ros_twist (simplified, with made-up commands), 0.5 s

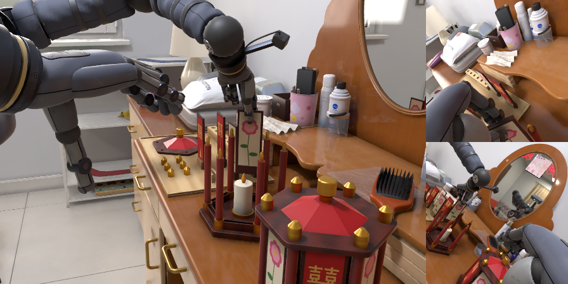R 401 -330 322, 33 37 -86, 58 64 50, 96, tips 15 -12 123, 21 106 124, 4 106 125, -13 107 122, -28 104 102. L 614 125 221, 20 4 -98, -19 -98 -8, 1, tips 14 -37 124, 23 -53 126, 6 -54 125, -10 -43 56, -22 -42 51. Base. Camera 464 -749 462, 7 94 -32, 100 -7 1

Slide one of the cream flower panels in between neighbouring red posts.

right_twist: {linear: {x: 0.000, y: 0.000, z: 0.000}, angular: {x: 0.00, y: 0.00, z: 0.00}}
right_gripper: {position: 0.096}
right_thumb: {thumb_x: 0.000, thumb_y: 0.000, thumb_z: 0.000}
right_index: {index_x: 0.000, index_y: 0.000, index_z: 0.000}
right_middle: {middle_x: 0.000, middle_y: 0.000, middle_z: 0.000}
right_ring: {ring_x: 0.000, ring_y: 0.000, ring_z: 0.000}
right_little: {little_x: 0.000, little_y: 0.000, little_z: 0.000}
left_twist: {linear: {x: 0.001, y: 0.000, z: -0.062}, angular: {x: 0.00, y: 0.00, z: 0.00}}
left_gripper: {position: 0.000}
left_thumb: {thumb_x: 0.000, thumb_y: 0.000, thumb_z: 0.000}
left_index: {index_x: 0.000, index_y: 0.000, index_z: 0.000}
left_middle: {middle_x: 0.000, middle_y: 0.000, middle_z: 0.000}
left_ring: {ring_x: 0.000, ring_y: 0.000, ring_z: 0.000}
left_little: {little_x: 0.000, little_y: 0.000, little_z: 0.000}
cmd_vel: {linear: {x: 0.000, y: 0.000}, angular: {z: 0.000}}
